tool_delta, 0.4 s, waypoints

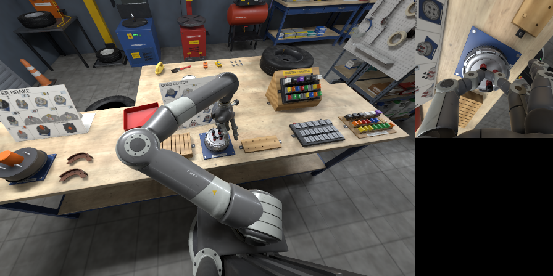R 74 613 500, 0 100 1, 55 0 -83, 0, tips 0 -9 172, 30 98 175, 0 9 175, -30 99 174. Camera 745, 0 82 58, 100 0 0

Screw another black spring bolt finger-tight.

R499499507499500503500t500498501i500514491m500495497r500512493
